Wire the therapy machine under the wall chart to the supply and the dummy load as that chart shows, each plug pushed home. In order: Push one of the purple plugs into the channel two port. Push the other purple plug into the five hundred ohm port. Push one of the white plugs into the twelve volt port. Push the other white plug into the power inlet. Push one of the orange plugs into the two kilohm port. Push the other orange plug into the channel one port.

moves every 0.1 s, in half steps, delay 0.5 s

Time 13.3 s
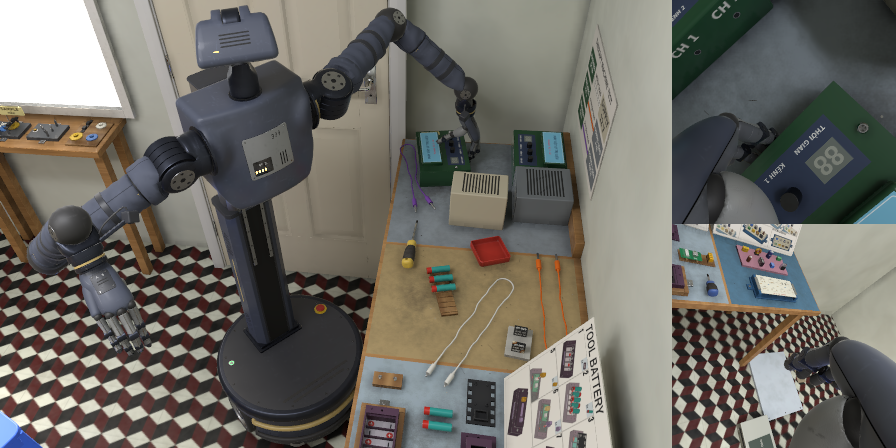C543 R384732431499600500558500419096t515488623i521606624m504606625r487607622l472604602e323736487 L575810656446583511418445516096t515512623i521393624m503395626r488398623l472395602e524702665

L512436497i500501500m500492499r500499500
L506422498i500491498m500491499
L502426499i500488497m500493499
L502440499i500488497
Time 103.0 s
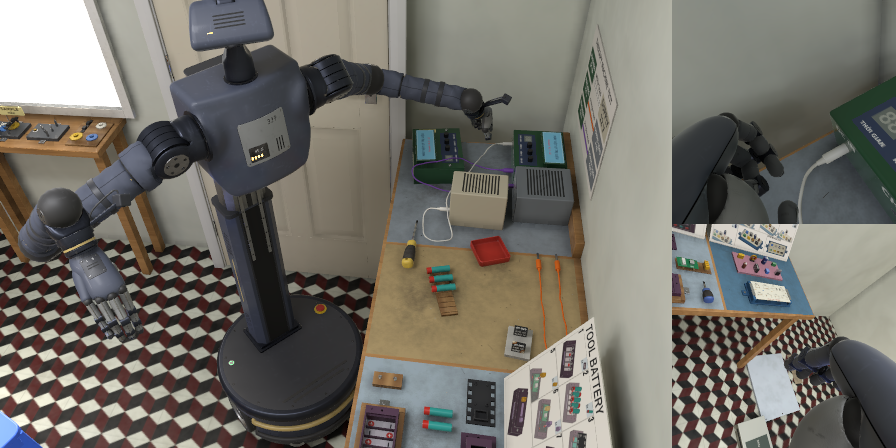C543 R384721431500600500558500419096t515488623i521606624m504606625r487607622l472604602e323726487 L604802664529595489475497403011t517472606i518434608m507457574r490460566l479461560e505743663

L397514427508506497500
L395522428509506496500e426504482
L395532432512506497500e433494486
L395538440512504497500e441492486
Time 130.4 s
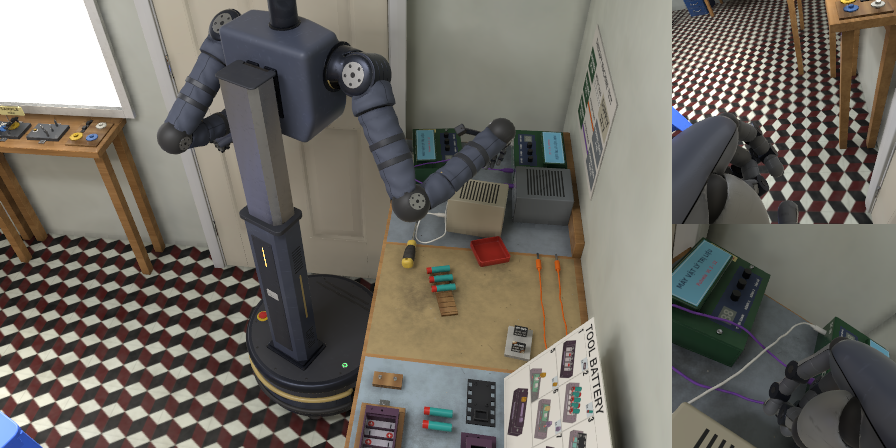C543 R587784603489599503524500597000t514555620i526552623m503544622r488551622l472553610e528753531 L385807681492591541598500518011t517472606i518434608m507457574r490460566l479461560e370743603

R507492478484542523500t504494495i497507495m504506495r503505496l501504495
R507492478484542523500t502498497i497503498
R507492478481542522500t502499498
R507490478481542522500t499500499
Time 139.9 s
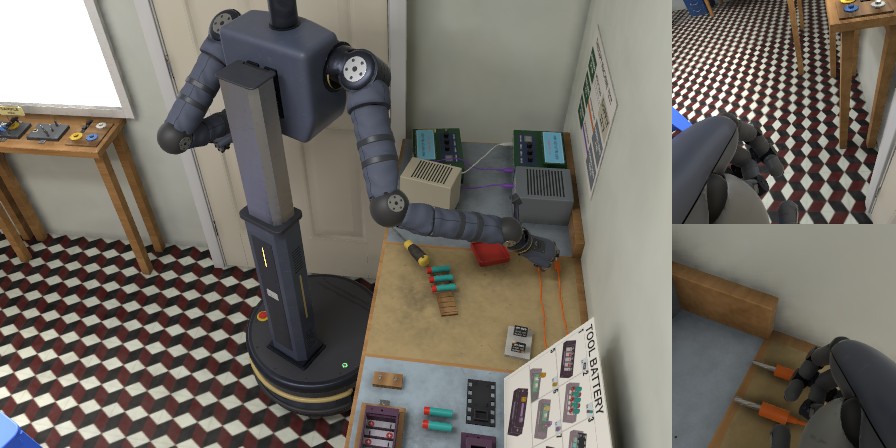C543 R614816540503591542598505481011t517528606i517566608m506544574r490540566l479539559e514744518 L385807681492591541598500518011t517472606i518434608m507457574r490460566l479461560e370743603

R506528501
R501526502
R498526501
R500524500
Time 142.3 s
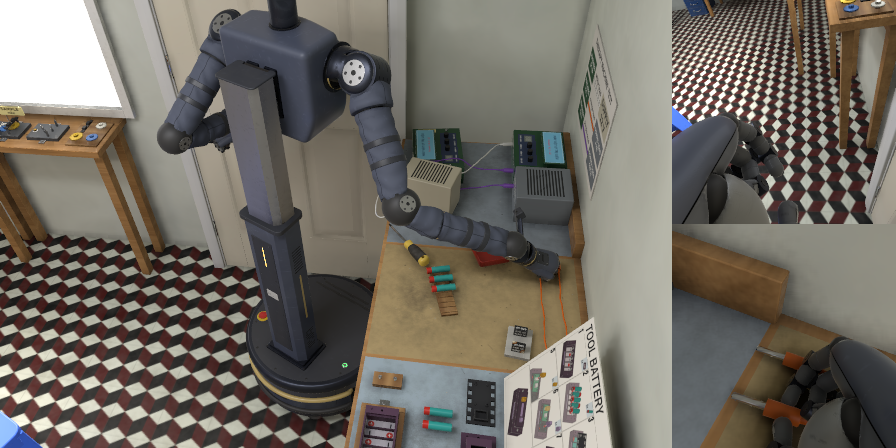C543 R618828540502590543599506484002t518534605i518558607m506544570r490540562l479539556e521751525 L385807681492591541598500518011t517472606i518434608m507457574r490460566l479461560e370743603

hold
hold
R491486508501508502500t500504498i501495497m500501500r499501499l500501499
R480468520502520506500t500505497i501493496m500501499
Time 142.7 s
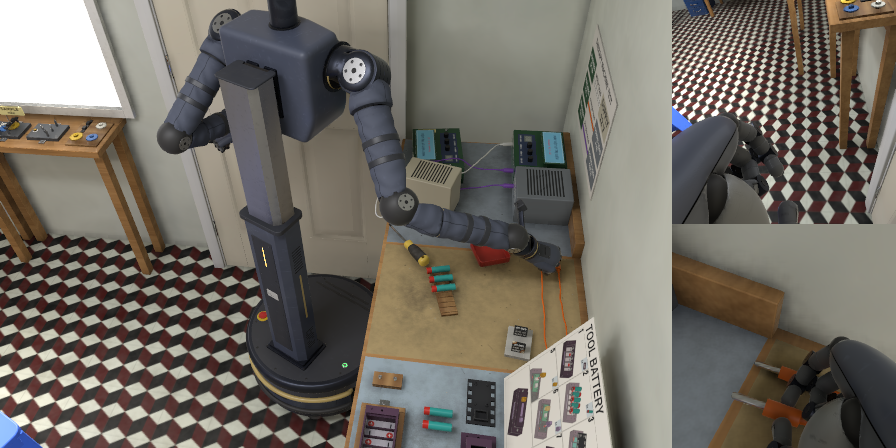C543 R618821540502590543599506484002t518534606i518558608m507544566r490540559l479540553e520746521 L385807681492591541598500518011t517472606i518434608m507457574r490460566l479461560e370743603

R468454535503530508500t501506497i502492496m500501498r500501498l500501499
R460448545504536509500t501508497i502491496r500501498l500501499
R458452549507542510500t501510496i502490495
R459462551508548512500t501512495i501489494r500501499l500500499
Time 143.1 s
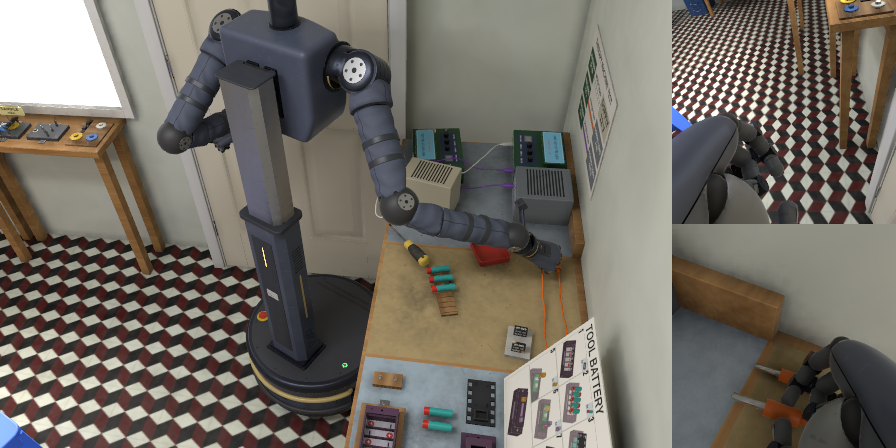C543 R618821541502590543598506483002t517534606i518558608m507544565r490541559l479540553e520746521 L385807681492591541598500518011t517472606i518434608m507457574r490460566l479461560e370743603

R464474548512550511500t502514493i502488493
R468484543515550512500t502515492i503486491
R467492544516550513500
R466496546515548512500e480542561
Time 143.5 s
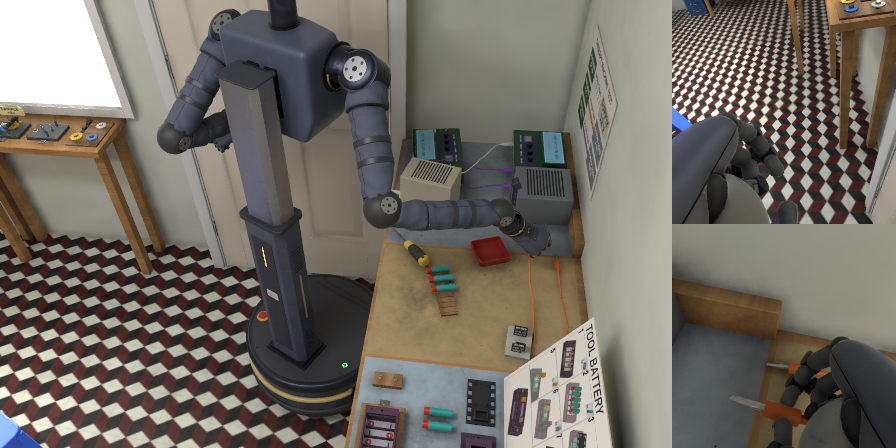C543 R611811549507590544591512461002t517534606i519557607m507545563r490542557l478542552e510746519 L385807681492591541598500518011t517472606i518434608m507457574r490460566l479461560e370743603

R466500551515548512500m500500499e490528543
R469504554517548511500e500516526
R474508551517548511500e509512518
R480512549515548512500t502513493i502487492e519512518
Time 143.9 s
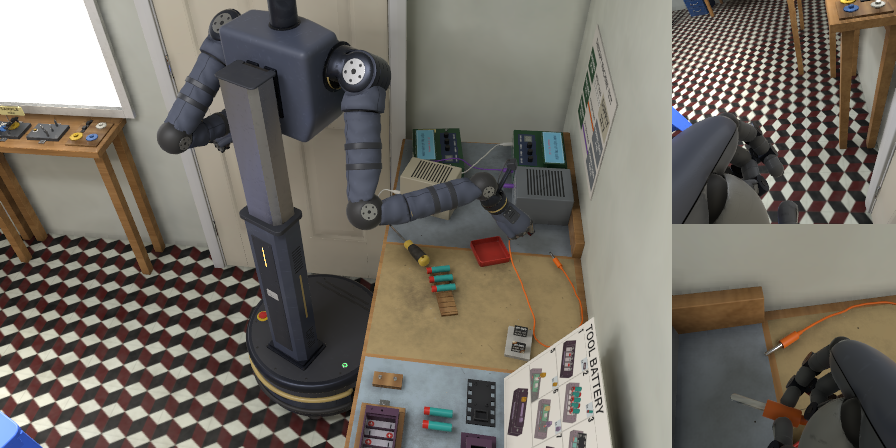C543 R603805558517586547569524432002t517535606i519557608m507545563r490543556l478542551e500757530 L385807681492591541598500518011t517472606i518434608m507457574r490460566l479461560e370743603

R485522560518548510500e523512521
R487534575520546506500t502509496i501491495e525514524
R493546584521544503500t501506497i501493496e525518534
R501554585523540502500e528520542
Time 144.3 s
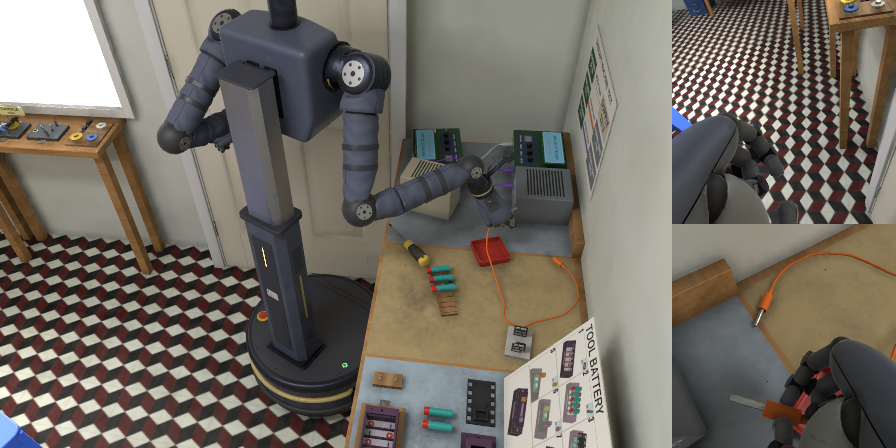C543 R597805569529582549538537415002t517535606i519557608m507545562r490543556l478542551e497764540 L385807681492591541598500518011t517472606i518434608m507457574r490460566l479461560e370743603

R506548570520532501500e522518541
R508534548514522500500t502509496i502492495e510514537
R505520526507512500500i502491495
Rt501507497i501494497
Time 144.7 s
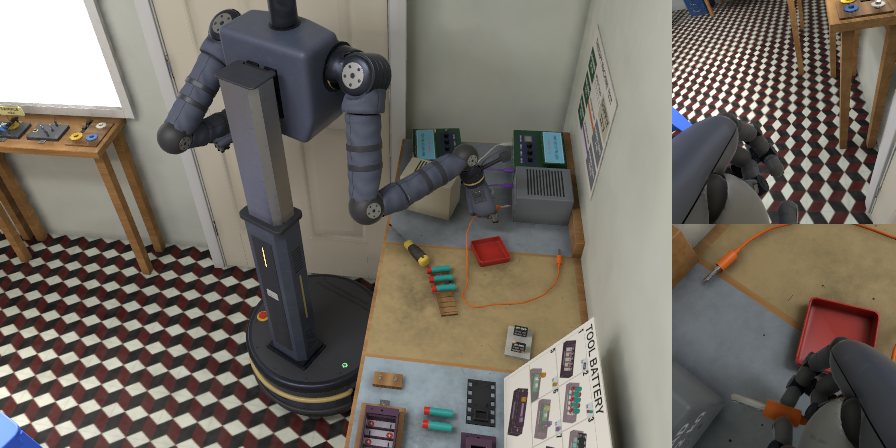C543 R594811584542577547504551414002t517534606i518557608m507545562r490543556l478542551e501767545 L385807681492591541598500518011t517472606i518434608m507457574r490460566l479461560e370743603

hold
hold
R505498497501504502500
R511498495502508503500
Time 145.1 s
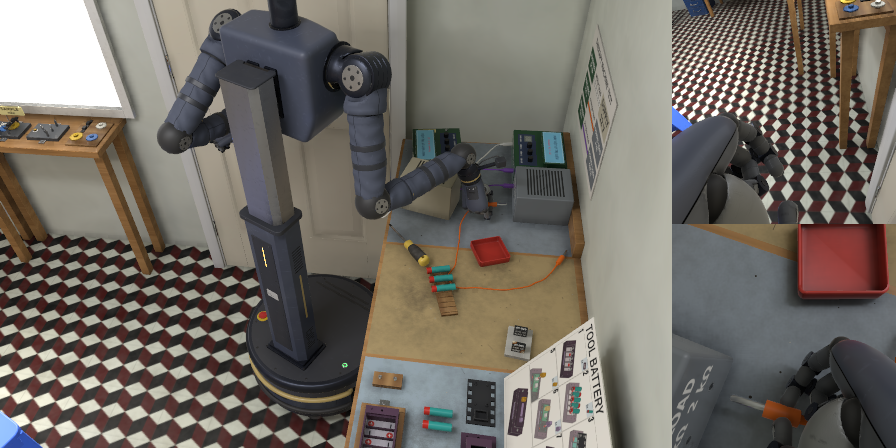C543 R595820597552572547486561422002t517534606i519557607m507545562r490543556l478542551e505771554 L385807681492591541598500518011t517472606i518434608m507457574r490460566l479461560e370743603

R512500497501510504500
R509500496501508504500
R506498498
hold
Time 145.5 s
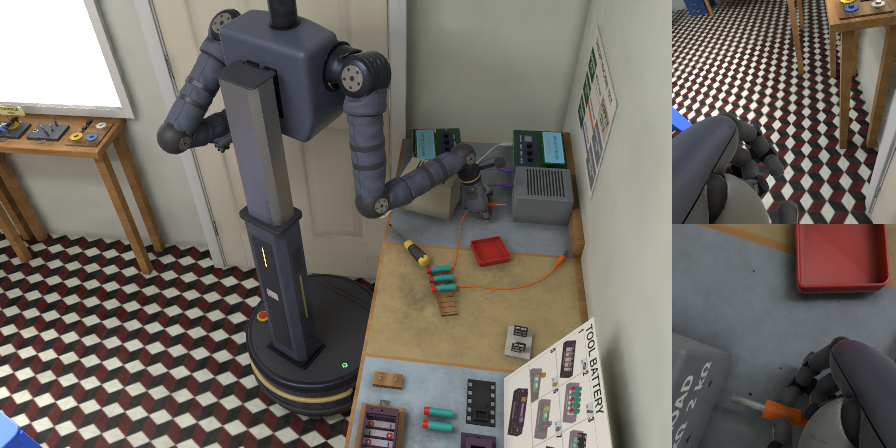C543 R596820597552572546485561422002t517534606i518557608m507545562r490543556l478542551e505771555 L385807681492591541598500518011t517472606i518434608m507457574r490460566l479461560e370743603

hold
hold
R509502499
R516502499
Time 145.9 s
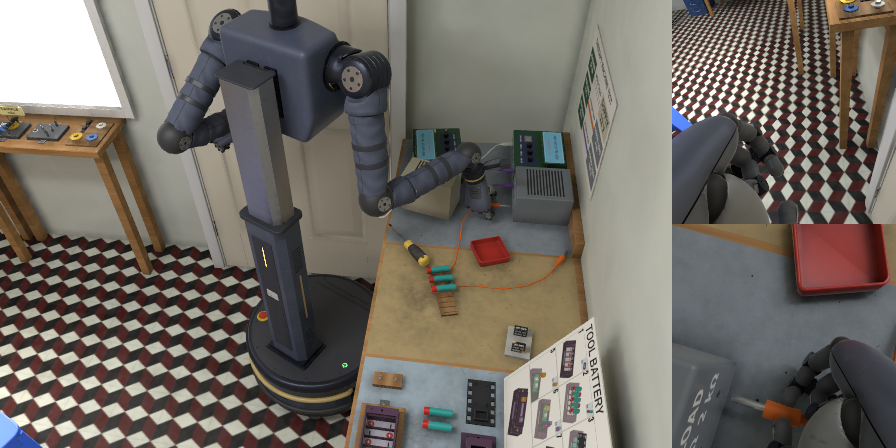C543 R598820596553573544478562424002t517534606i518557608m507545562r490543556l478542551e507772558 L385807681492591541598500518011t517472606i518434608m507457574r490460566l479461560e370743603

R518500498
R514500496
R511500498
R509498499
R506498498
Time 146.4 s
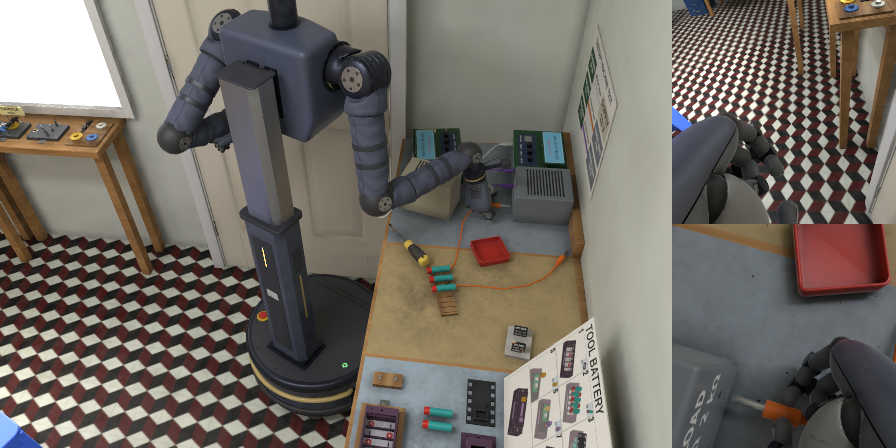C543 R599820596553573544478562424002t517534606i518557608m507545562r490543556l478542551e508772558 L385807681492591541598500518011t517472606i518434608m507457574r490460566l479461560e370743603

R503500501
hold
hold
R509500499t502508496i502492495
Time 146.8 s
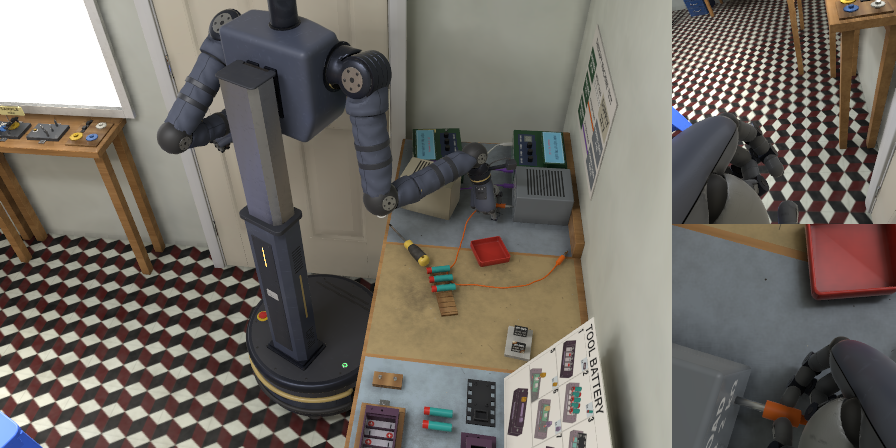C543 R602820596553573544478562424002t517534606i518557608m507545562r490543556l478542551e511772559 L385807681492591541598500518011t517472606i518434608m507457574r490460566l479461560e370743603

R519498497t502510495i502490494
R522498497t502512494i502489493
R519498497t503514493i503486492
R517500496t502517491i503484491
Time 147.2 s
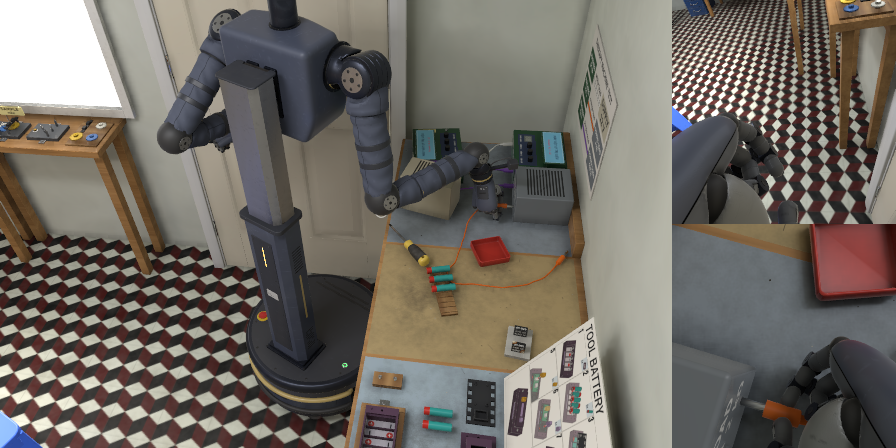C543 R603820596553573544478562424002t517534606i518557608m507545562r490543556l478542551e512772559 L385807681492591541598500518011t517472606i518434608m507457574r490460566l479461560e370743603

R518498495t503519489i504482489e517498496
R521498496t504521487i505480486e517496496
R524498496t505523485i505478484e517498501
R526498495t505523486e517498501
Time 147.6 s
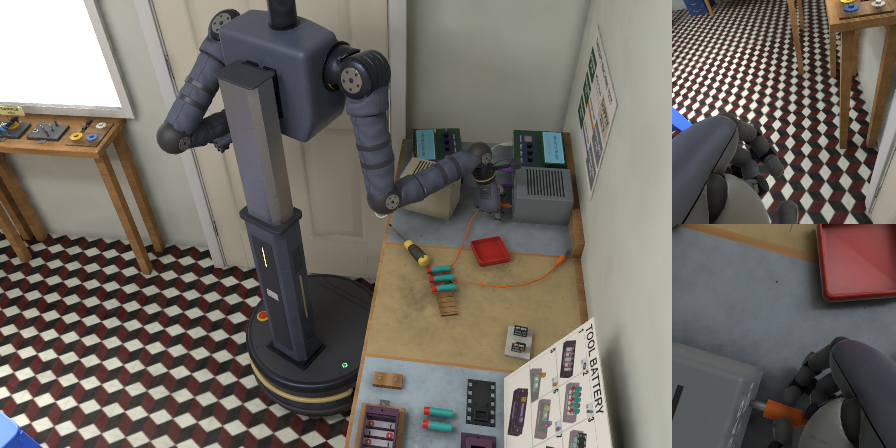C543 R605820595553573544478562424002t517534606i518557607m507545562r490543556l478542551e514772559 L385807681492591541598500518011t517472606i518434608m507456574r490460566l479461560e370743603

R524498496
R521498496
R519498497
hold
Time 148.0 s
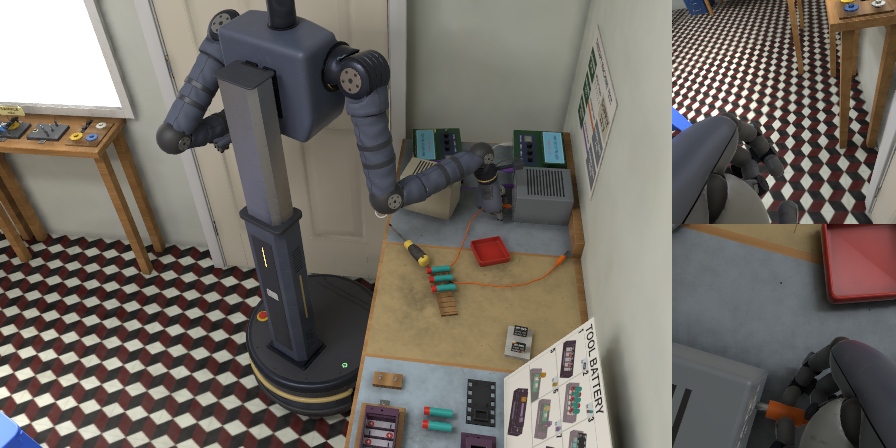C543 R606820595552573544478561424001t515535605i518558608m507545562r490543556l478542551e515772559 L385807681493591541598500518011t517472606i518434608m507457574r490460566l479461560e370743603

hold
hold
R512498497
R506500498
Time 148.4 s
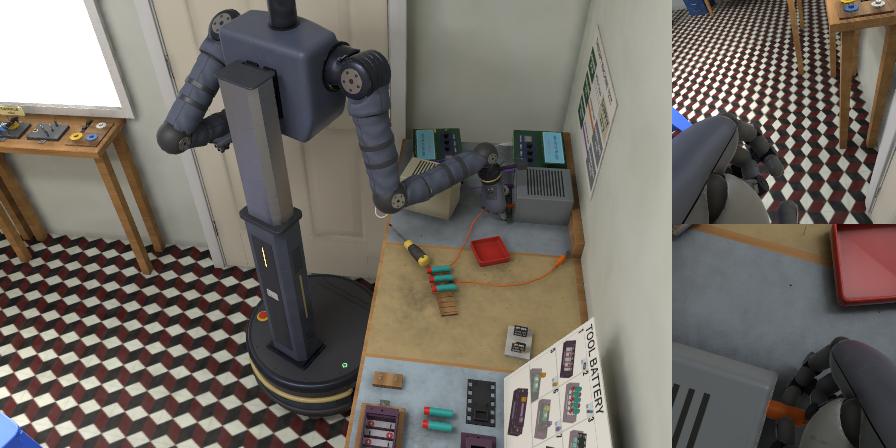C543 R609820595552573544478561424001t515535605i518558608m507545562r490543556l478542551e517771559 L385807681492591541598500518011t517472606i518434608m507457574r490460566l479461560e370743603

R500500500
R496500501
R496500501
R496500501t503520488i504481487
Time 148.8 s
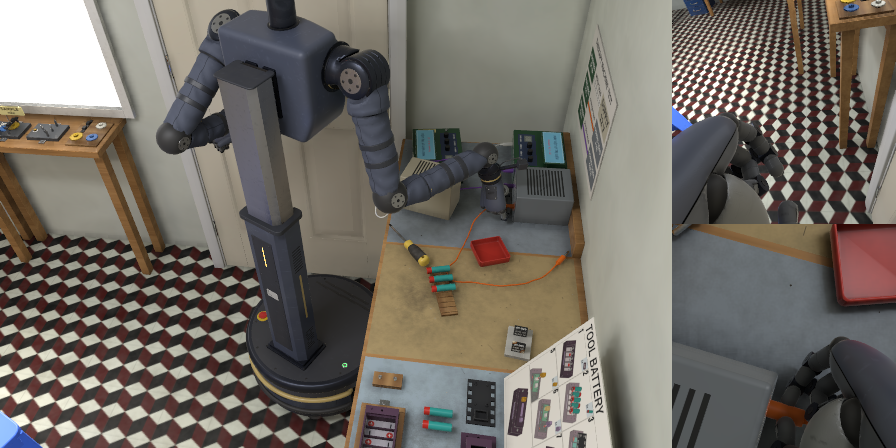C543 R609820595552573544478561424001t515536605i518558608m507545562r490543556l478542551e517771559 L385807681493591541598500518011t517472606i518434608m507457574r490460566l479461560e370743603

Rt503515491i503485491m500501499r499501498l500501499
Rt502513492i502487492
Rt502511494i502489494r500500499
Rt500504498i499495498m500499501r500500501l500499501
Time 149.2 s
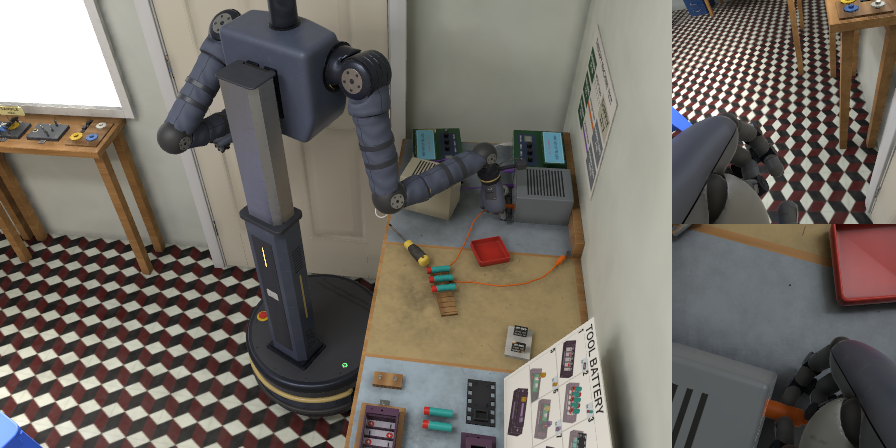C543 R608820595553573544478562424001t516535606i518557608m507545562r490543556l478542551e516772559 L385807681492591541598500518011t517472606i518434608m507457574r490460566l479461560e370743603

Rt498500500i497500499
Rt499498500i499502500r500500501
Rt499497500i499503500
Rt500496499i499504499
Rt500494501i498506499m500499505r500499502l501498502
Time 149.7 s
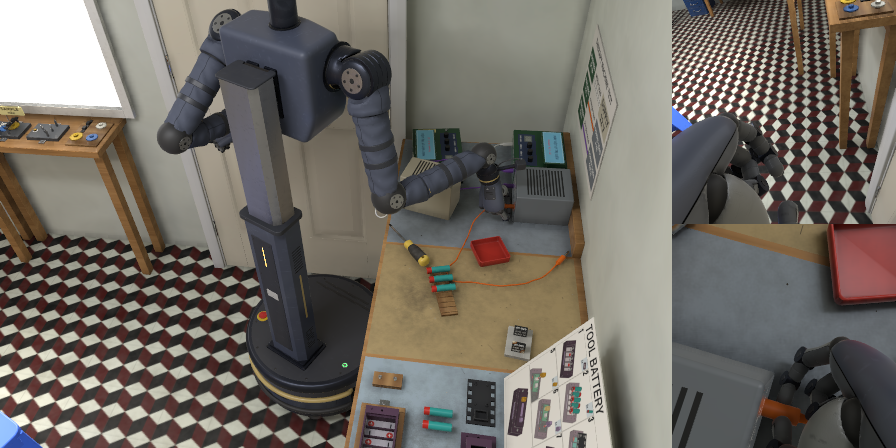C543 R608820595553573544478561424002t518535606i522558609m507546561r490544555l478543550e516772559 L385807681492591541598500518011t517472606i518434608m507457574r490460566l479461560e370743603

Rt501497500m500498507r500497504l501499503
Rm500499508r500498506l501499505
Rm500500506r500499503
R500498500m500501504r500500502
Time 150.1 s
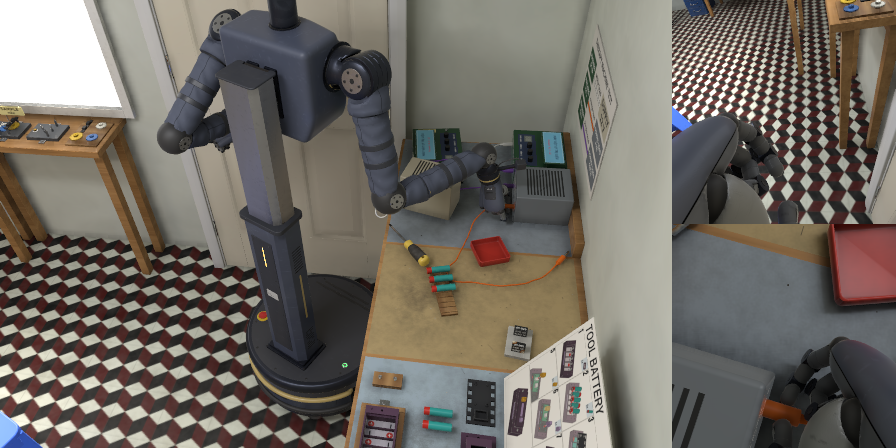C543 R608820595553573544478562424005t517533606i519560609m507545562r490543556l477542551e516772559 L385807681492591541598500518011t517472606i518434608m507457574r490460566l479461560e370743603

Rr500500502l500500502
R499494498i500499500m500500501
R493478500r500500502l500500502
R486460500m500500501r500500502
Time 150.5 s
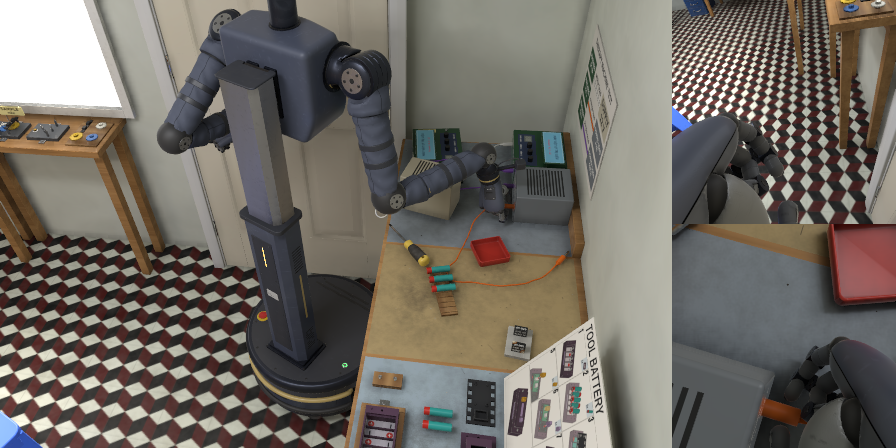C543 R608820595553573544478562424012t517528606i517566608m507543570r490541560l478540554e516772559 L385807681492591541598500518011t517472606i518434608m507457574r490460566l479461560e370743603

R485454488496494501500r500500502l501500501
R490456471490484499500e503484457
R500464450484472501500l501499501e510474436
R510472431479462502500e513464425
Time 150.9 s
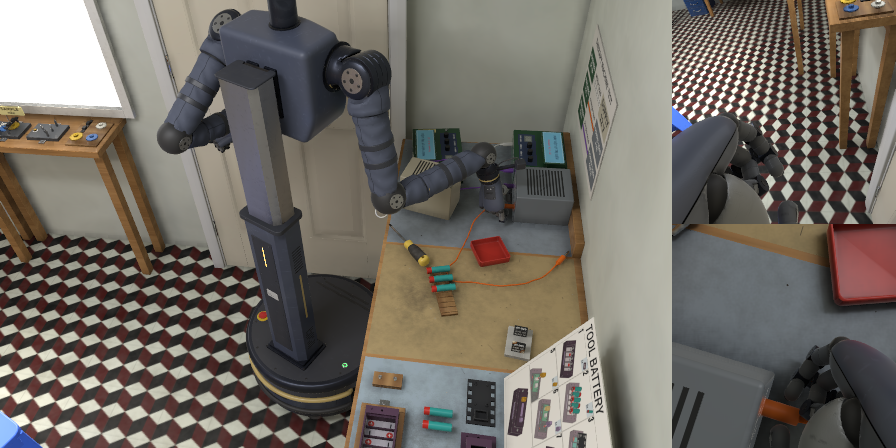C543 R608819595553573544478562424012t517528606i517566608m507544573r490541563l478540557e516772559 L385807681492591541598500518011t517472606i518434608m507456574r490460566l479461560e370743603

R521484419477458501500e516456420
R530494415476458499500
R534502425477458494500
R535510436477456491500
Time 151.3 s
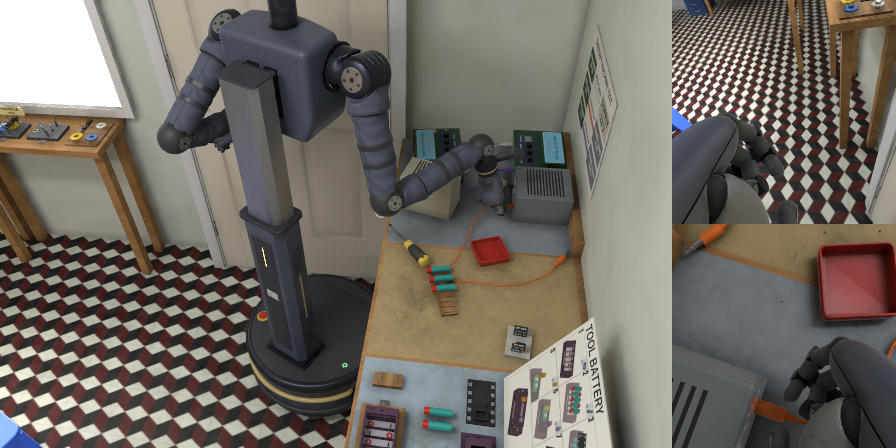C543 R605810592551574544483559421011t517528606i517565608m507544574r490541565l479540559e515770554 L385807681492591541598500518011t517472606i518434608m507457574r490460566l479461560e370743603

R537514440478458488500e507458450
R539516439480458487500e508458454
R541520439480458487500e511460462
R544524440478458485500e516464470
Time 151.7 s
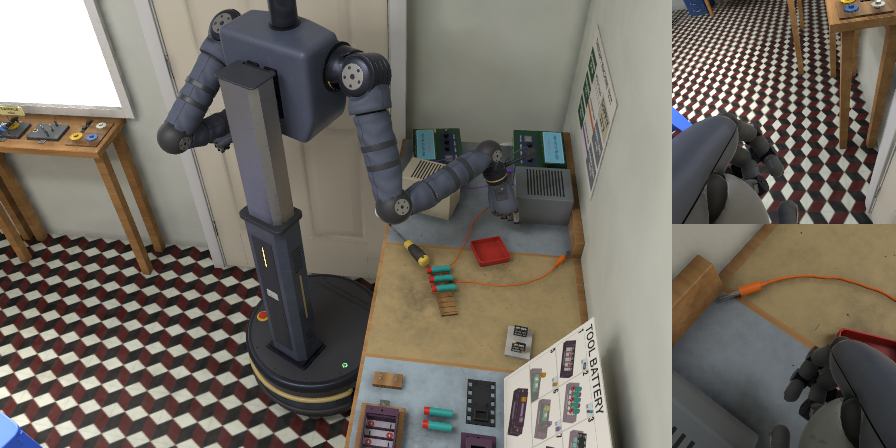C543 R609807575537582544508544411011t517528606i517565608m507544574r490541566l479539560e519761538 L385807681492591541598500518011t517472606i518434608m507457574r490460566l479461560e370743603

R544524443480462487500e521468477
R538522449482466488500e522472483
R530518461487474492500
R518512476491484494500
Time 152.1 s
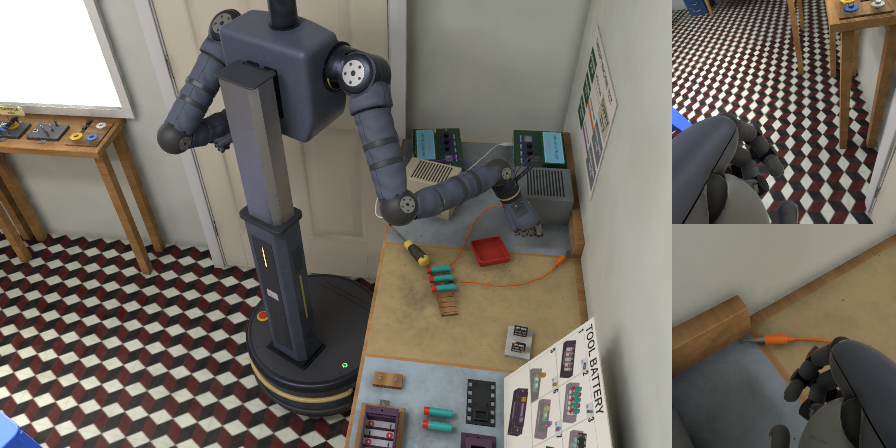C543 R617810561529586541541527413011t517528606i517565608m507544574r490541566l479539560e521752527 L385807681492591541598500518011t517472606i518434608m507457574r490460566l479461560e370743603

R508506487
R501500494497498499500
hold
hold
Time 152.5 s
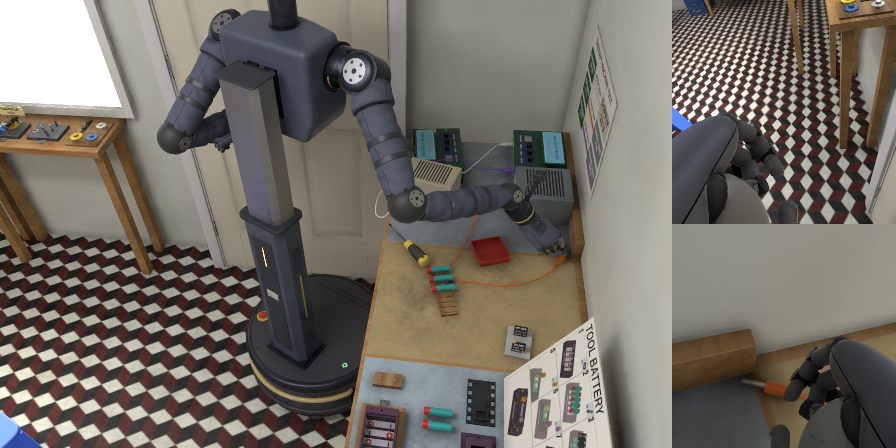C543 R626815548526590536567510426011t517528606i517565608m507544574r490541566l479539560e525744521 L385807681492591541598500518011t517472606i518434608m507457574r490460566l479461560e370743603

R509514499
R519528497502502499500
R524536493
R523536495
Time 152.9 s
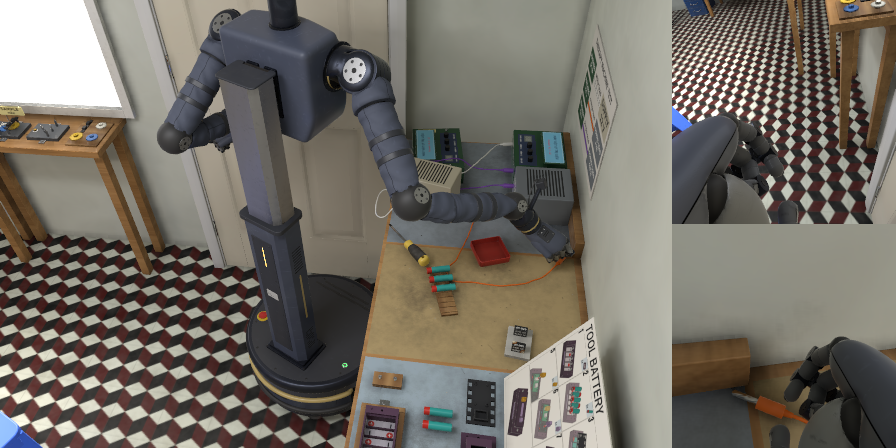C543 R628816545525591534573505432011t517528606i517565608m507544574r490541566l479539560e527742520 L385807681492591541598500518011t517472606i518434608m507457574r490460566l479461560e370743603

R515532497
R506524498
R502522499
R500520500
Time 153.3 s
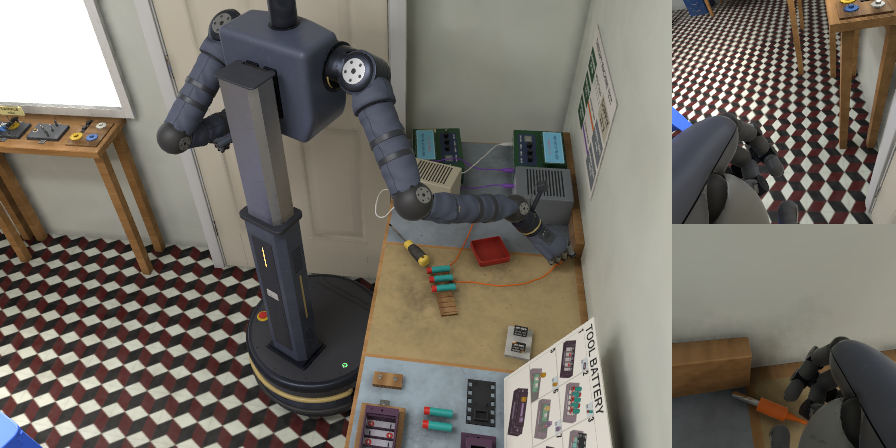C543 R630819544526590534572505431011t517528606i517565608m507544574r490541566l479539560e529744522 L385807681492591541598500518011t517472606i518434608m507457574r490460566l479461560e370743603

R498512501
hold
hold
Rt500505500i500496500
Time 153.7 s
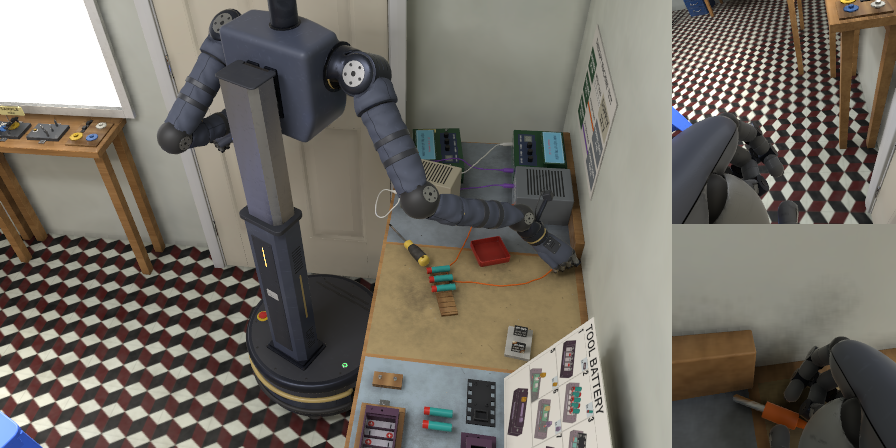C543 R634826544526590534572505431011t517528606i517565608m507544574r490541566l479539560e533747527 L385807681492591541598500518011t517472606i518434608m507457574r490460566l479461560e370743603

hold
Ri500496500
Rt500502500i500496501
Ri500496501
